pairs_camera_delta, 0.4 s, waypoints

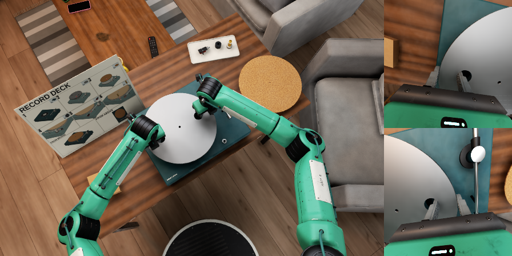R 59 -69 1197, -1 30 95, 85 -51 16, 43. L -157 64 1154, -1 30 95, 84 -52 17, 43. Base. Camera 1247, 0 -29 -96

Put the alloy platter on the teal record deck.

R: position x=-1 y=+3 z=+8 rotation rx=-0.2 ry=-0.2 rz=-0.4 grip=-10 | L: position x=+0 y=+3 z=+7 rotation rx=-0.1 ry=+0.3 rz=+1.0 grip=-10
